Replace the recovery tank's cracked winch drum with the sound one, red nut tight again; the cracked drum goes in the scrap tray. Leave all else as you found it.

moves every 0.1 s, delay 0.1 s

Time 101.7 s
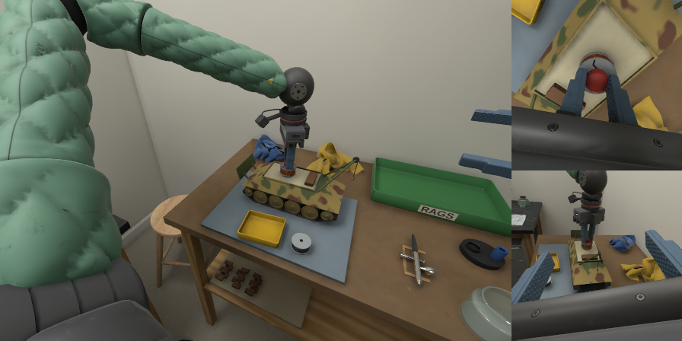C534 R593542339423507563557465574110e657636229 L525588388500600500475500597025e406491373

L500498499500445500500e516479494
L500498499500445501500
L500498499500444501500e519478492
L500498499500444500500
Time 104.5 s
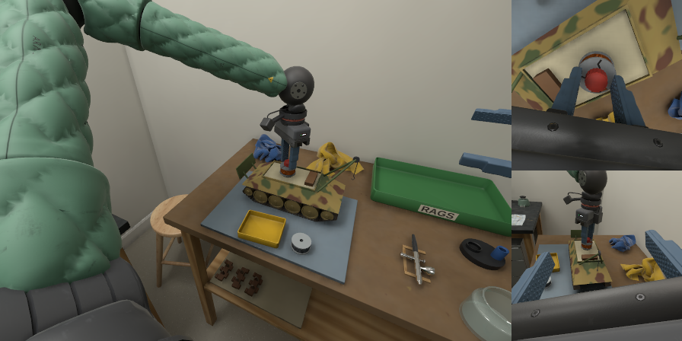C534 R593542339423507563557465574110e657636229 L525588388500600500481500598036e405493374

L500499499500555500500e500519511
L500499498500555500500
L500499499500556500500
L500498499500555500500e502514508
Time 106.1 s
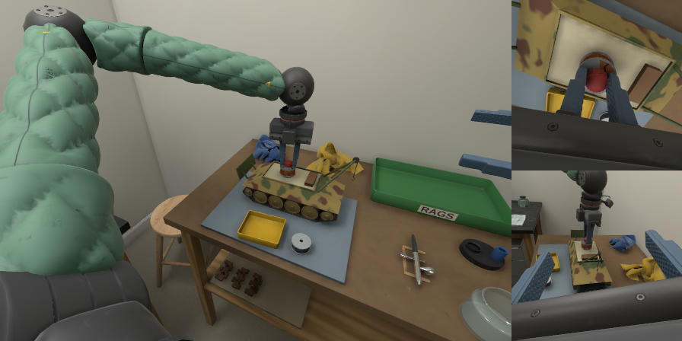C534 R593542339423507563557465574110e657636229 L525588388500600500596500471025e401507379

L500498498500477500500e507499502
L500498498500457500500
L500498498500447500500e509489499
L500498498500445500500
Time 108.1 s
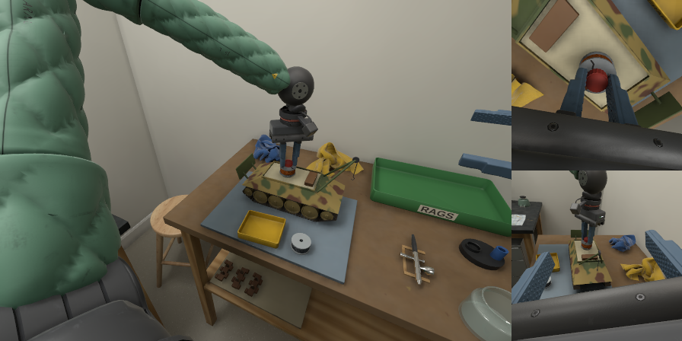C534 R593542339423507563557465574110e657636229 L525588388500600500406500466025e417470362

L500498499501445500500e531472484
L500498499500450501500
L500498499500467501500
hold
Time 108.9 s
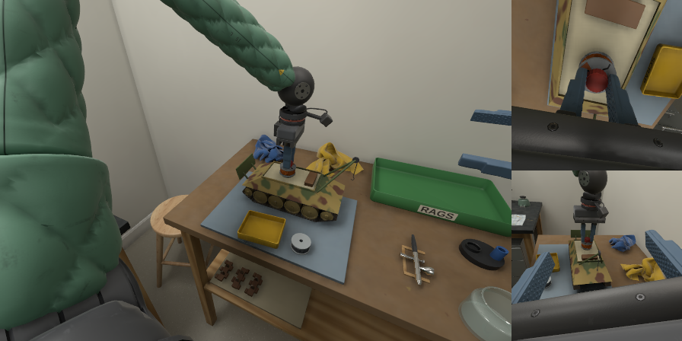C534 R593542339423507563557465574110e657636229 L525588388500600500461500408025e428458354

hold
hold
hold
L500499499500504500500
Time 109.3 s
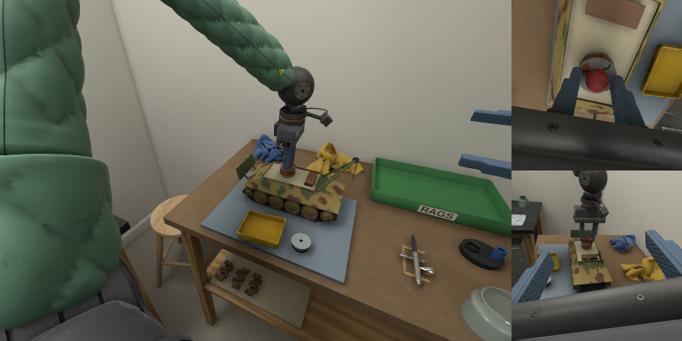C534 R593542339423507563557465574110e657636229 L525588388500600500461500408036e427459354

L500499498500523500500e492518516
L499499498500543500500
L498499499500553500500
L499499500500554500500
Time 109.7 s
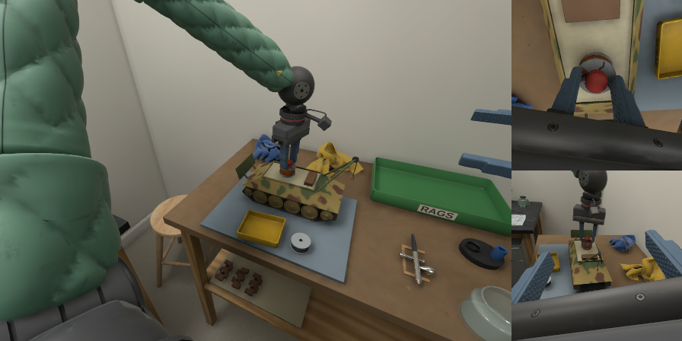C534 R593542339423507563557465574110e657636229 L525588388500600500418500443036e419467360

L500499499500553500500e486532524
L501499498500554500500
L500498499500553500500
L500498499500553499500
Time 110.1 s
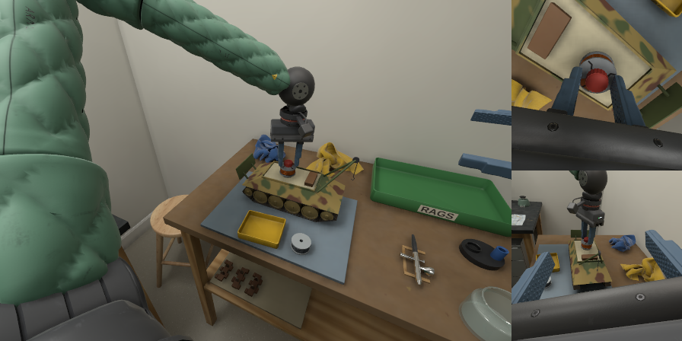C534 R593542339423507563557465574110e657636229 L525588388499600500402499519036e412480367

L500499498500555499500e492527516
L500499498500554500500
L500498499500553500500e498523514
L501498499500554500500
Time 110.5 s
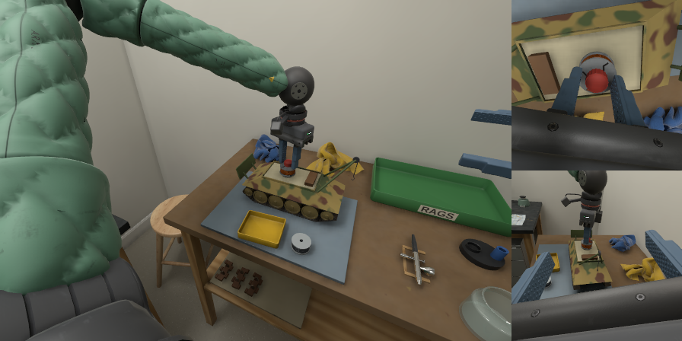C534 R593542339423507563557465574110e657636229 L525588388500600500448500586036e406490372

L500499498500553500500
L500498498500554500500e499519511
L500498499500554500500
L500499499500553500500
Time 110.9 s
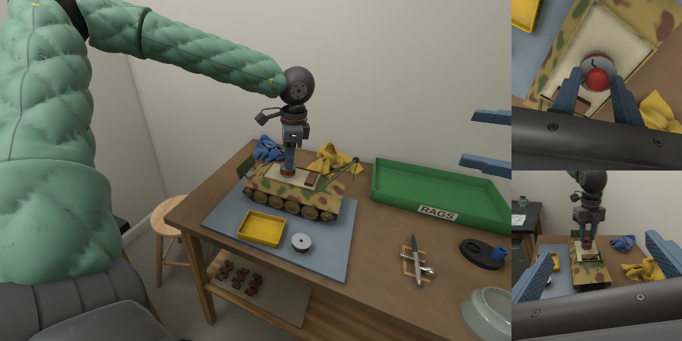C534 R593542339423507563557465574110e657636229 L525588388500600500527500596036e404498376

L500499499500553500500e501515508
L500499498500554500500
L500498498500554500500
L500498499500554500500e502513508
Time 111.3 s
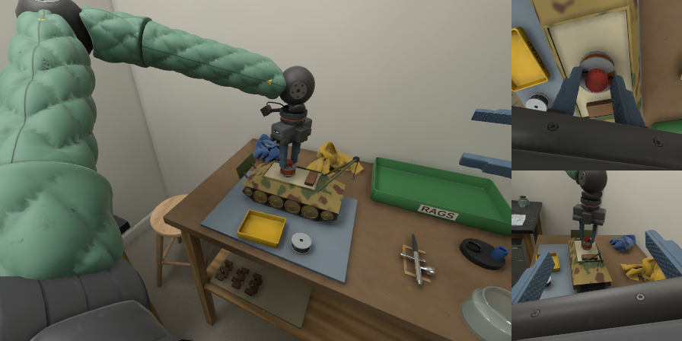C534 R593542339423507563557465574110e657636229 L525588388500600500588500547036e402503377

L500498499500554500500
L500499499500554500500
L500499498500554500500e503512507
L500498498500553500500
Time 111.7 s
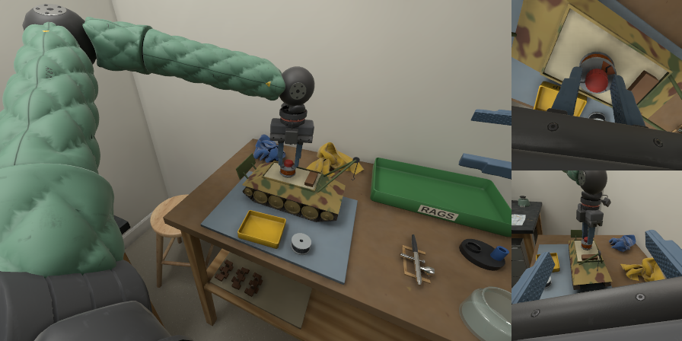C534 R593542339423507563557465574110e657636229 L525588388500600500594500467036e401509380

L500499499500554500500e504511506
L501498499500549500500
L500498499500530500500
L500498499500510500500
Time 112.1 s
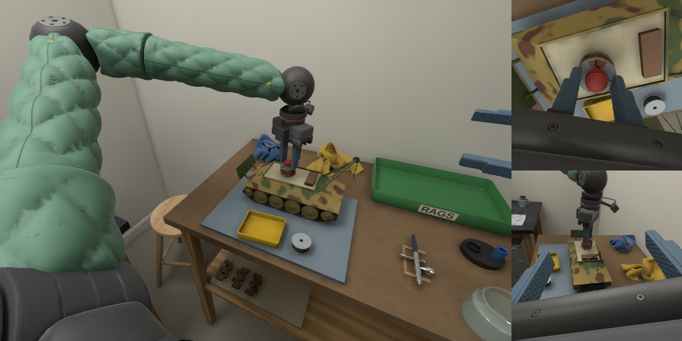C534 R593542338423507563557465574110e657636229 L525588388500600500553500415036e400512380

hold
L500498498500500500464
hold
hold
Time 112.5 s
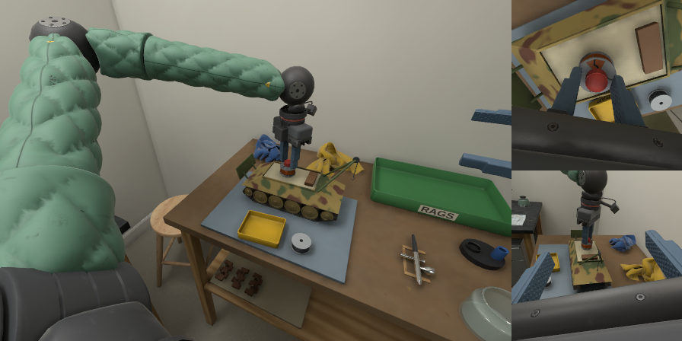C534 R593542338423507563557465574110e657636229 L525588388500600500552500414025e400512381

hold
L500499499501496500500
L500499499501477500500e507498502
L500498499500457501500
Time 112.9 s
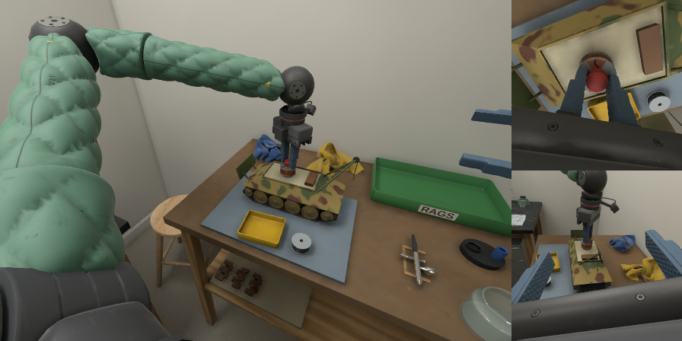C534 R593542338423507563557465574110e657636229 L525588388500600500564500423025e400512380

L500498499500447501500e508491500
L500498499500446500500
L500499499501447500500
L500499499501445501500e509488500
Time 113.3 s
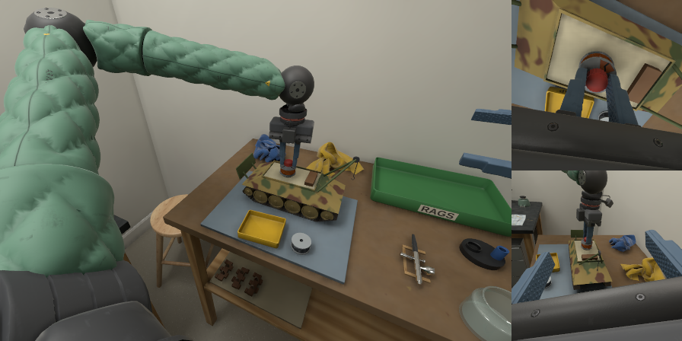C534 R593542339423507563557465574110e657636229 L525588388500600500600500492025e401507379

L500499499500445500500
L500499499500446500500
L500499499500446500500e510488498
L500499499500445500500
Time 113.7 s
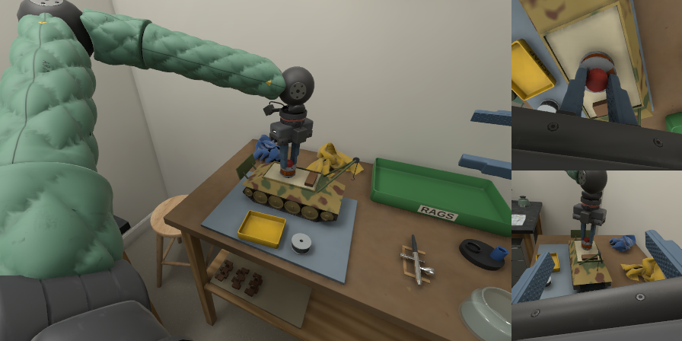C534 R593542339423507563557465574110e657636229 L525588388500600500573500568025e402502377

L500499499500446500500e511487498
L501499499500445501500
L501499499500446501500e512485497
L501498499500445500500
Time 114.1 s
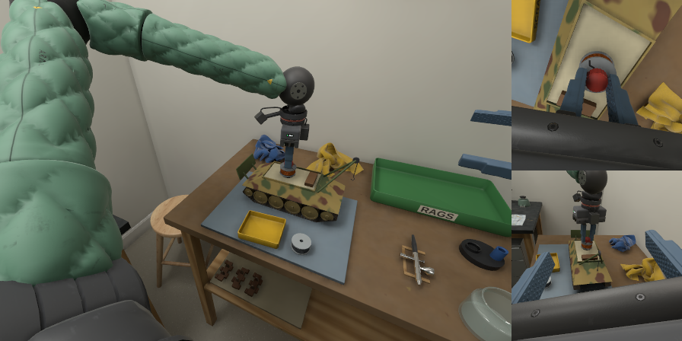C534 R593542339423507563557465574110e657636229 L525588388500600500500500600025e405496375

L500498499500445500500
L500498499500446500500e513482495
L500499499500447500500
L501499499500445500500e516480494
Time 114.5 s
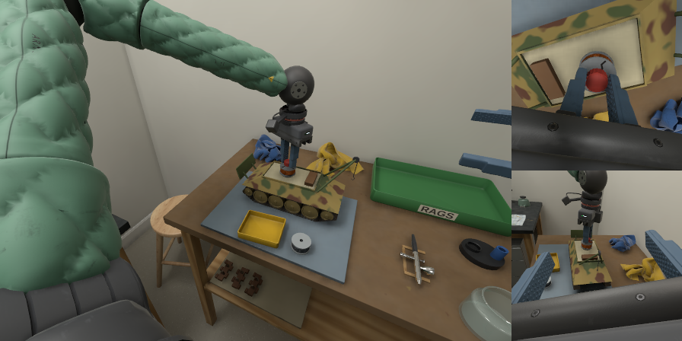C534 R593542339423507563557465574110e657636229 L525588388500600500427500568025e408487371

L501499499500446500500
L501499499500445500500e519478491
L500499499501446501500
L500499499501446500500e522475489
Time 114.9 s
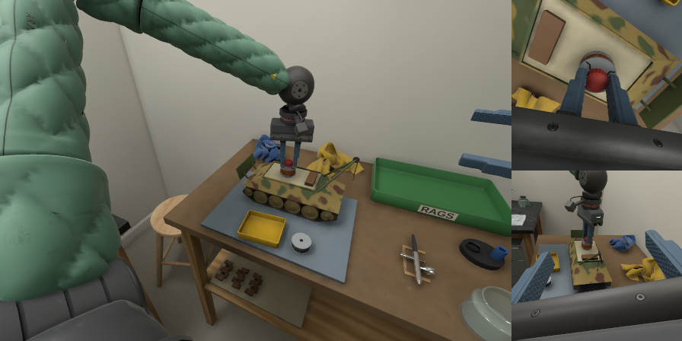C534 R593542339423507563557465574110e657636229 L525587388500600500400500492025e413477366

L500499499500446500500
L500499499500447501500
L500499499500446501500e530472484
L500498499500450500500
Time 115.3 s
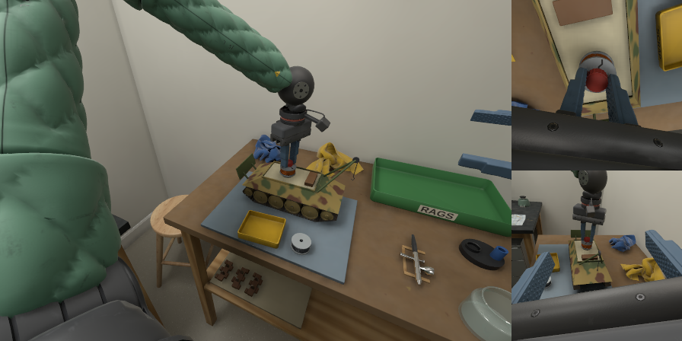C534 R593542339423507563557465574110e657636229 L525588388500600500438500422025e422464358

L500497499501469500500e517489494
L500496498501490500500e504504506
L500494499500499500500e497510510
L500493499e496511510
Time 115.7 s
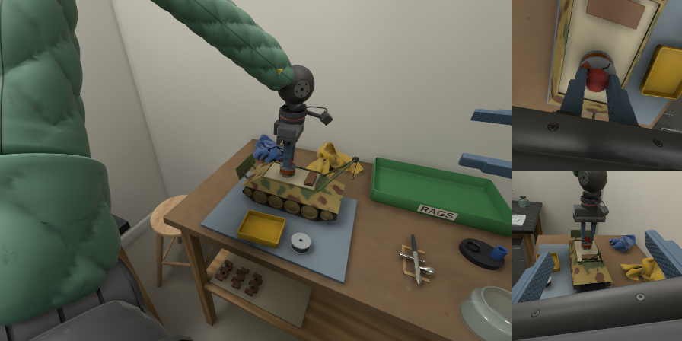C534 R593542339423507563557465574110e657636229 L525586388500600500462500408025e423462356

Le500508509
hold
L500498498
hold
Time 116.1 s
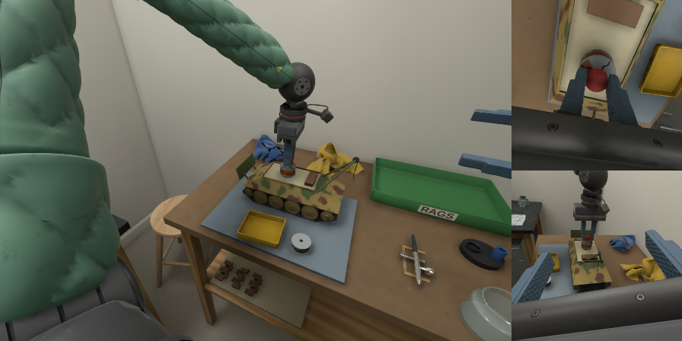C534 R593542339423507563557465574110e657636229 L525586388500600500462500408025e421464357

hold
hold
R495501502492500495460 L499490500501498500500e497507506
R491504505482501490460 L497482503503496499500e484513507
R488504507477503486460 L485477512507494498500e468521507
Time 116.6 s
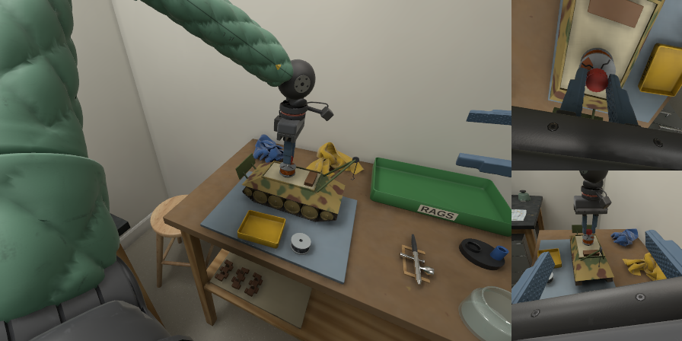C534 R590543340424521562555471578089e662627231 L524582389500600502464502407025e416466357

R487505507475504484479 L472477522509492498500e463517498
R487505507474504484500 L463481529508491498500e466510491
R488505506474505483500 L460485533508492498500e468509489
R490505506475507483500 L460489534508492498500e470510490
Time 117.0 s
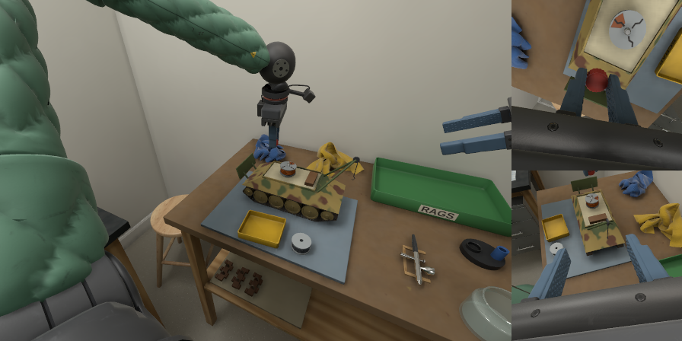C534 R585546344438560550556489582068e671600242 L510574401503599514476514404025e398472353

R490504506476508482500 L458490535509491498500e476502485
R491503505476508481500 L458490534509491497500e479499483
R491503504477509481500 L460489532509492497500
R491503504478510481500 L465491528508493497500
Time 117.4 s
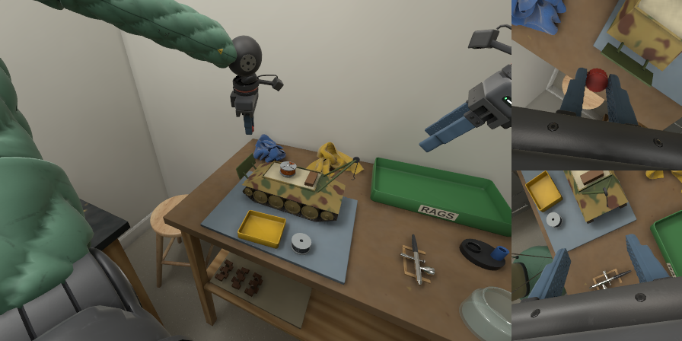C534 R581548347464589529565501576068e670574257 L492571416505596527490527404025e384474344

R491503505479510480500 L471492524506494498500
R488503507481511480500 L480494516504496499500
R484505510484512481500e474457537 L488496508503497499500
R474508517493511489500e479458526 L495497502
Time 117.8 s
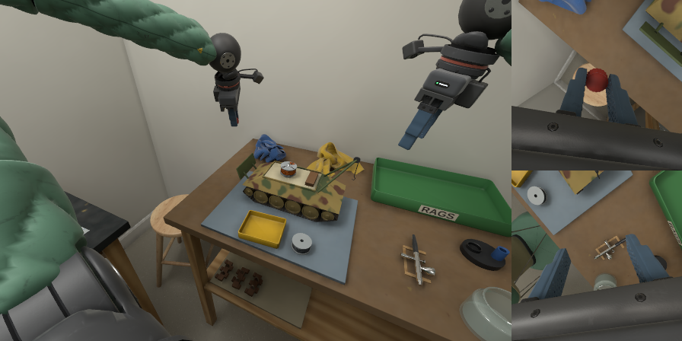C534 R576551350495600505577500564068e661553273 L483569424505594533497534406025e378476340

R464511525502511497500e484454515 L499497499
R461515528507512501500e485457511
R459518530509512503500e481478518
R458518531509511503500
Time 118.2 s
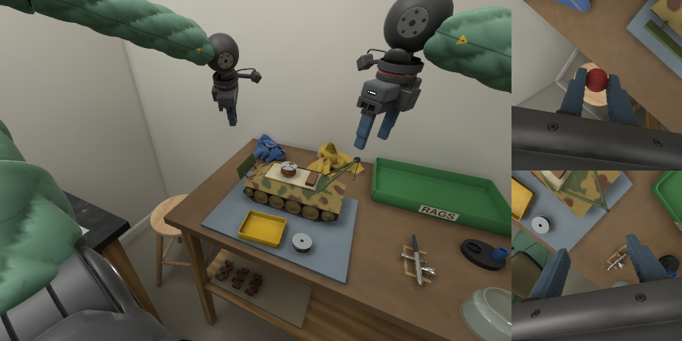C534 R559558363499599511587496549068e654535279 L482569424505594534497534406025e378476340

R457520532509510503500
R458520531508509504500
R458521530508509504500
R460522528508509504500
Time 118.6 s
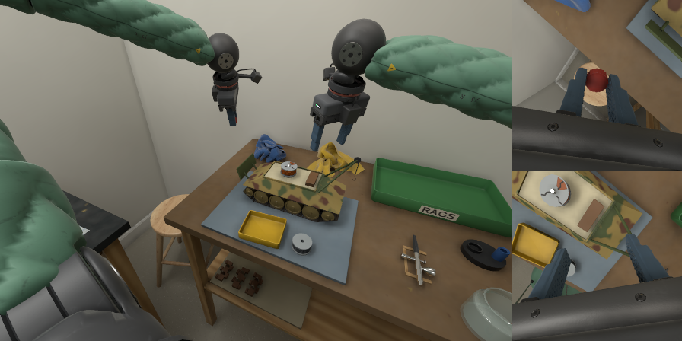C534 R541567376498598521594495534068e642538291 L482569424505594534497534406025e379476339

R461524527508510505500
R468524522509510505500
R476522517509510505500
R486516510507507505500
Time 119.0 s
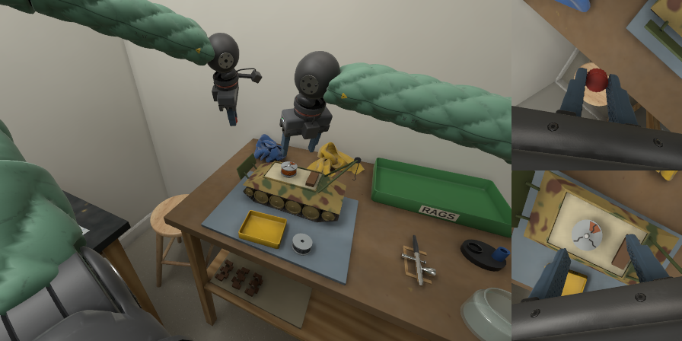C534 R528578386496594533598497519068e634544299 L483569424505594534497534406025e379476339

R493510504504505504500
R498504500
hold
R499499499501500500500
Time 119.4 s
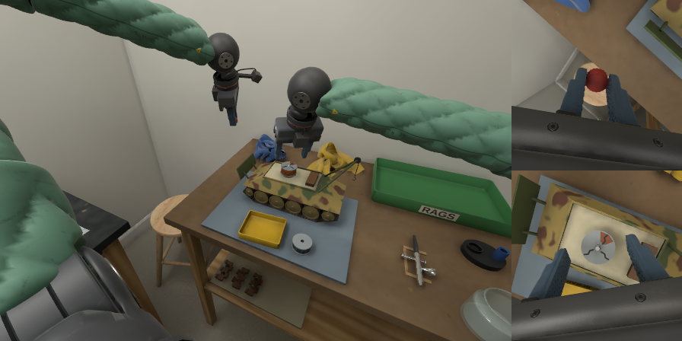C534 R526582388495593536599500514068e633547300 L483569424505594534497534406025e379476339

R500498499
hold
hold
L501498498
R501497498
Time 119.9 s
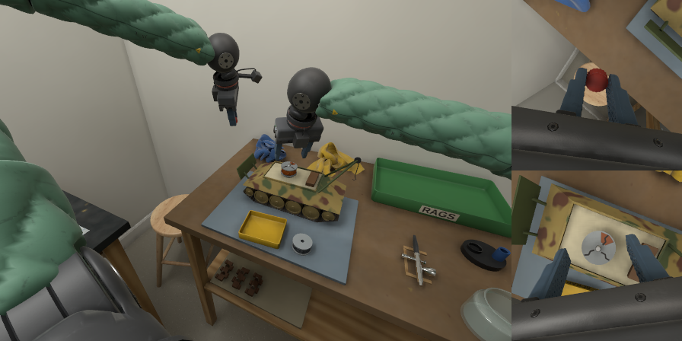C534 R526582388495593537599500514068e634547300 L483569424505594534497534406025e379476339

L501497498
hold
R500498498
hold
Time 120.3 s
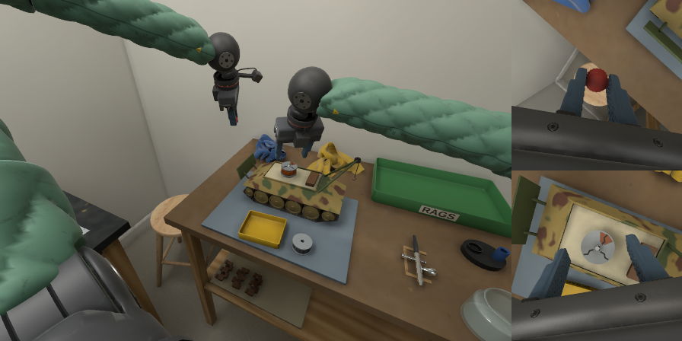C534 R526581388495593537599500514068e634547300 L483569424505594534497534406025e379476339

R500501498
R500508498
R499515498
R499521498
R500521499
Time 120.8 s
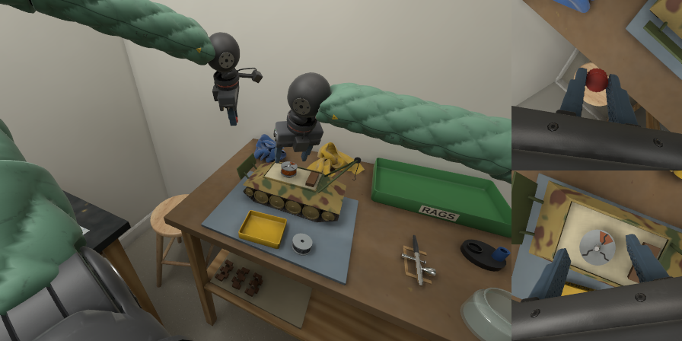C534 R526586388495593537599500514068e634551300 L483569424505594534497534406025e379476339

R500515499
R500509498
R500503498
hold
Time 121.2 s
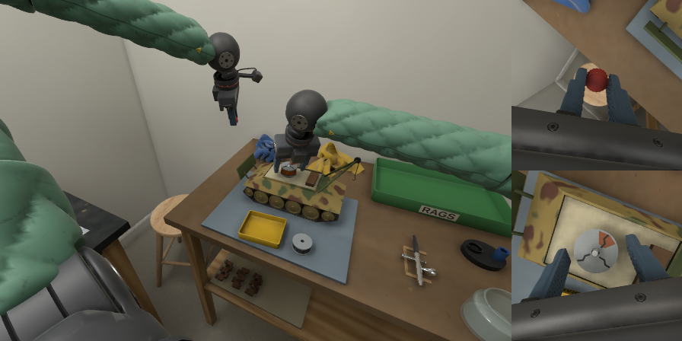C534 R526593387495593537599500514068e634554300 L483569424505594534497534406025e379476339

R500498499500500500460
R500498499500500500460
R500498499500500500460
R500498499500500500460
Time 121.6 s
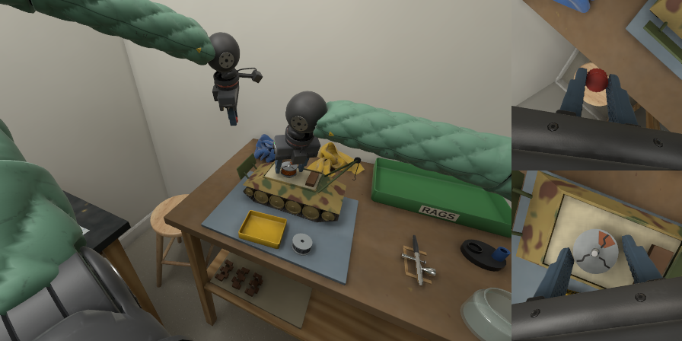C534 R526593388495593537599500514047e634554300 L483569424505594534497534406025e379476339

R500498499500500500490
R500498498501500500490
R500498498501500500490
R500493499
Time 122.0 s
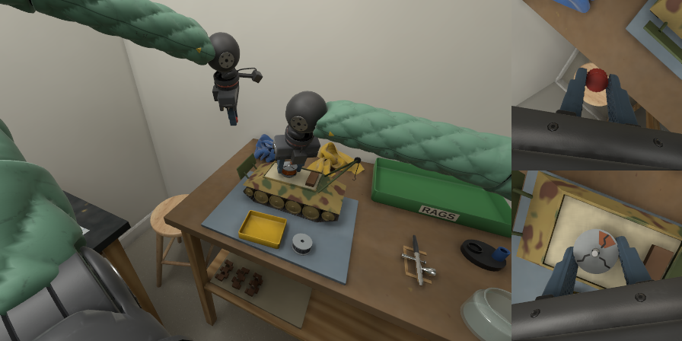C534 R526593387495593537599500514046e634554300 L483569424505594534497534406025e379476339

R500486499
R500479498
R500474498
R498474494500499500500
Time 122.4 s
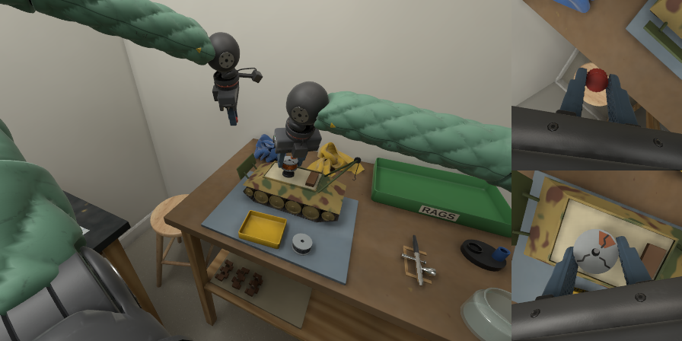C534 R526585387495593537599500514046e634549300 L483569424505594534497534406025e379476339

R494477487500498500500
R487486474500498500500
R480495462500497500500
R477501455500497500500
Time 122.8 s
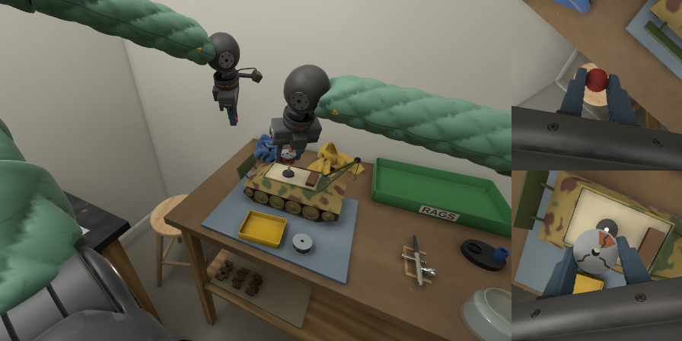C534 R520579377494593537598500517046e634546299 L483569424505594534497534406025e379476339

R476503454499497500500
R476510455499497500500
R478519459500496500500
R483530468500496501500 L500499499
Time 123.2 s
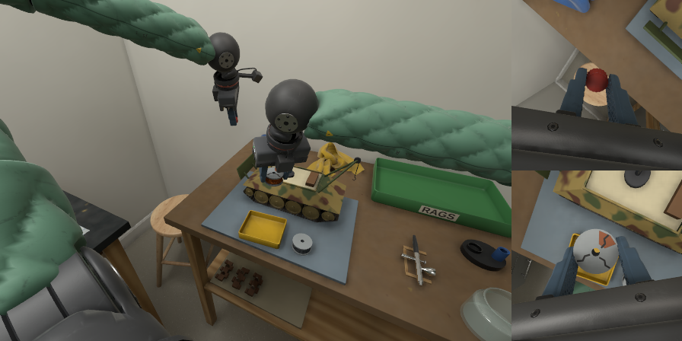C534 R510584359492593537597499522046e634548300 L483569424505594534497534406025e379476340

R488540477500496501500
R494541487500497500500
R498533495500498500500
R499524498
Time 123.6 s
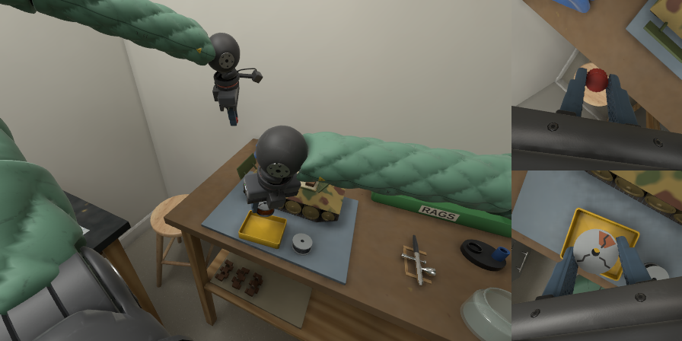C534 R507601352490593536596500527046e633558301 L483569424505594534497534406025e379476340

R500515498500499500500
R500506499
hold
hold
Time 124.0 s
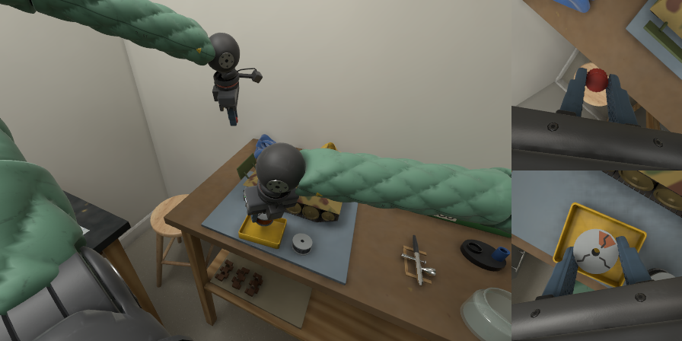C534 R507606353490593536596500528046e634561301 L483569424505594534497534406025e379476340

hold
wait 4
R499506499
R498513498
R498517498
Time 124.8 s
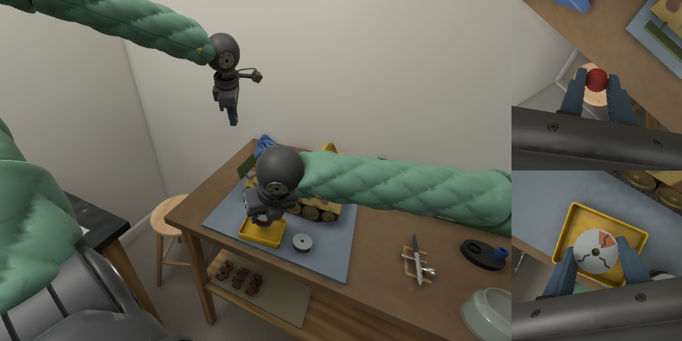C534 R506609352490593536596500528046e633563301 L483569424505594534497534406025e379476340

R499518499
R500515499e500507500
R500508499500500500510e500505500
R500503498500500500509
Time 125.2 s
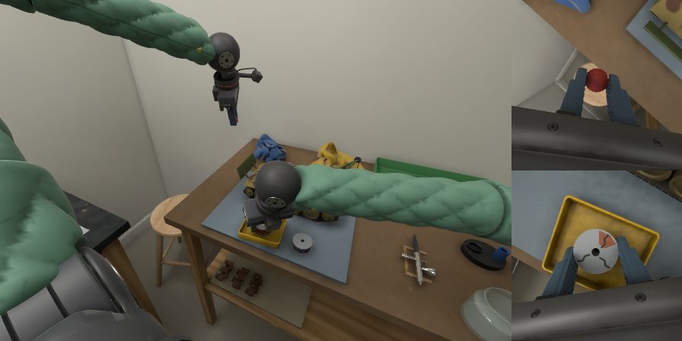C534 R506616353490593536596500528046e633566301 L483569424505594534497534406025e379476340

hold
hold
R500497499
R500492499
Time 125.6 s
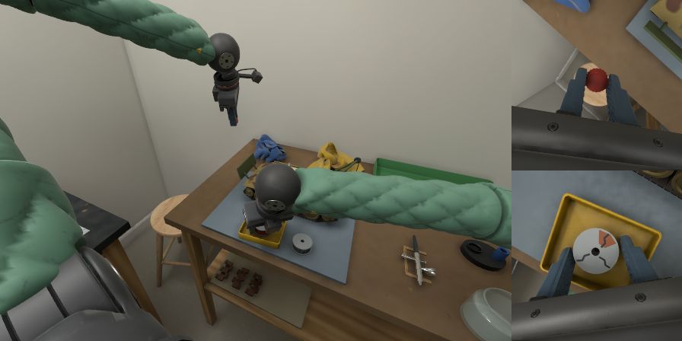C534 R506616352490593536596500528055e633566301 L483569424505594534497534406025e379476340

R500485499
R502476498500501500500
R506472496500502500513
R517478490500504500500
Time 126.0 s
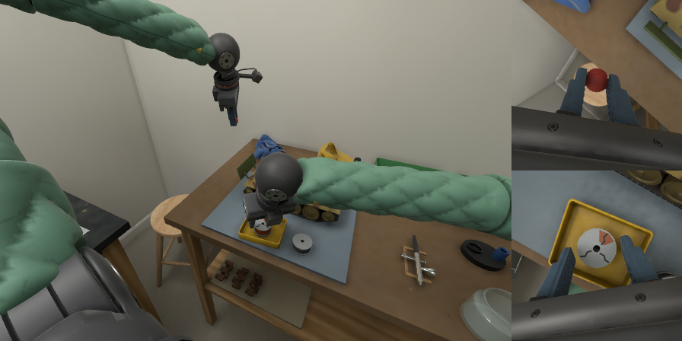C534 R507608352490593536597500526059e634561300 L483569424505594534497534406025e379476340

R528488484499505500500
R536496480499505500500
R538503479500505500500e529502473
R533504482500504500500
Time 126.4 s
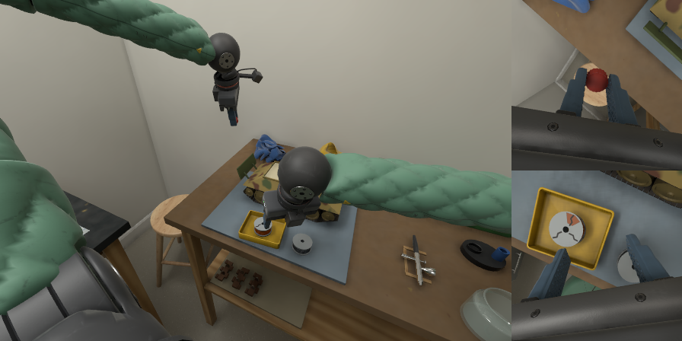C534 R521606345493593536598501519068e646561290 L483569424505594534497534406025e379476340

R526503485499503499500
R518502489499503499500
R510501493
R505500497
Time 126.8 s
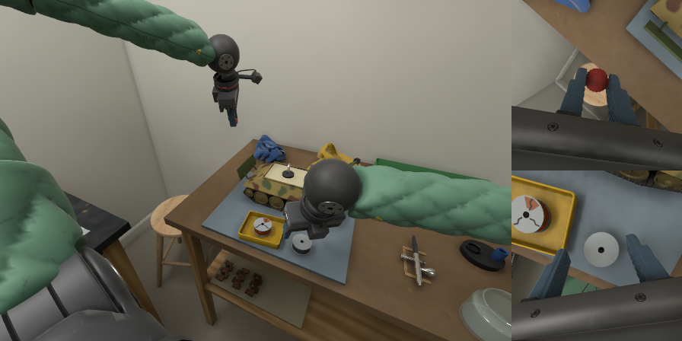C534 R530608340495593536599500515068e652561284 L483569424505594534497534406025e379476340

hold
hold
hold
R499505498
R499512498
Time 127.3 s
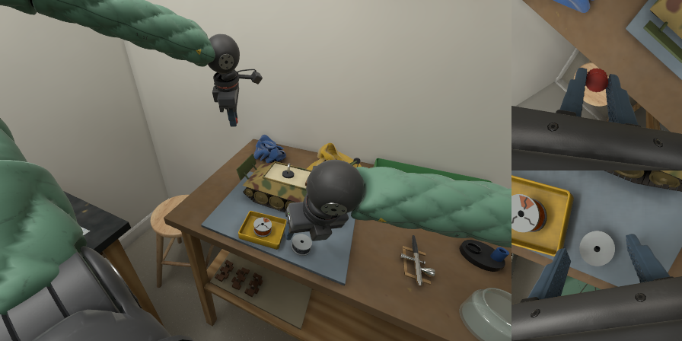C534 R530608340495593536599500515068e653562284 L483569424505594534497534406025e379476340

R499516498
R500517498
R500514498
R500509499
